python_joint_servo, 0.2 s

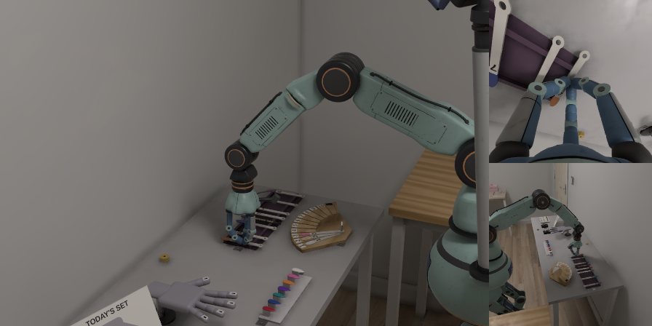R joints -6 51 79 3 43 -90, 569 79 809, -1 4 -100, -8 100 5, 1, tips 0 -9 147, 6 5 146, -7 5 146. Torso joints 282. Base. Camera -230 1511 1753, 44 -80 -40, -88 -47 -3
arm.servo_j([-0.113, 0.894, 1.382, 0.046, 0.745, -1.577])
arm.gripper.move(0.001)
arm.move_thumb(0.000, -0.009, 0.147)
arm.move_index(0.006, 0.005, 0.146)
arm.move_middle(-0.007, 0.005, 0.146)
torso.move(0.282)
base.move(0.000, 0.000, 0.000)

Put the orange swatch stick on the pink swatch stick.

arm.servo_j([-0.112, 0.896, 1.380, 0.048, 0.745, -1.578])
arm.gripper.move(0.000)
arm.move_thumb(0.000, -0.002, 0.143)
arm.move_index(-0.001, 0.000, 0.142)
arm.move_middle(0.001, -0.001, 0.142)
